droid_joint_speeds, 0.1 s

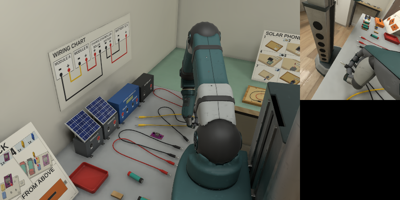R joints 77 57 84 74 -140, 123 -431 52, -40 0 -92, 32 94 -14, 0, tips 17 36 106, 19 54 108, 6 45 63. Torso joints 686. Base. Camera 110 553 811, 18 -82 -54, -98 -22 0

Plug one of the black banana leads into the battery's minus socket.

[-0.13, -0.27, 0.00, -0.14, 1.46, 1.00, 0.000, 0.000, 0.000, 0.000, 0.000, 0.000, 0.000, 0.000, 0.000, 0.000, 0.000, 0.000, 0.00]
